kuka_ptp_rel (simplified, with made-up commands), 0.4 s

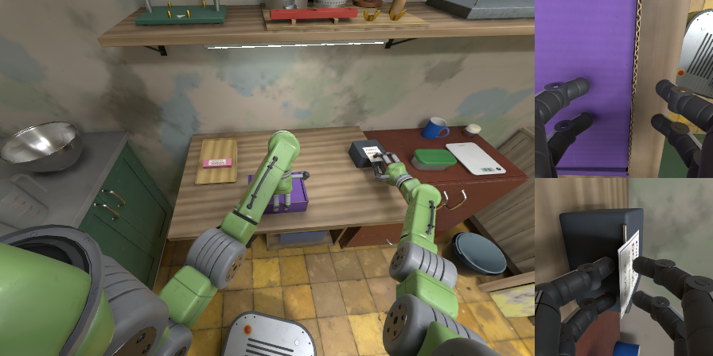R joints 23 30 22 30 89 -49 -72, 806 -331 76, 91 32 -26, 24 8 97, 15, tips 18 -15 147, 18 16 146, -18 15 146, -18 -16 146. L joints -18 -6 80 39 58 -146 93, 512 55 87, 1 0 -100, -96 -28 -1, 59, tips 18 36 147, 18 -39 147, -18 -38 146, -18 36 147. Torso joints 710. Base. Camera 109 14 692, 63 13 -77, 20 -98 0

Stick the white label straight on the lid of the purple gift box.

R: PTP_REL {A1 -0.02, A2 0.09, A3 -0.10, A4 -0.06, A5 0.03, A6 0.04, A7 -0.08}
R: GRIP(1.1)
R: SET_thumb({thumb_x 0.0, thumb_y 6.3, thumb_z 0.0})
R: SET_index({index_x 0.0, index_y -4.9, index_z 0.1})
R: SET_middle({middle_x 0.0, middle_y -4.8, middle_z 0.1})
R: SET_ring({ring_x 0.0, ring_y 5.7, ring_z 0.1})
L: PTP_REL {A1 2.61, A2 10.27, A3 -1.13, A4 -7.66, A5 1.45, A6 -2.28, A7 -0.92}
L: GRIP(54.4)
L: SET_index({index_x 0.0, index_y -2.0, index_z 0.0})
L: SET_middle({middle_x 0.0, middle_y -0.4, middle_z 0.0})
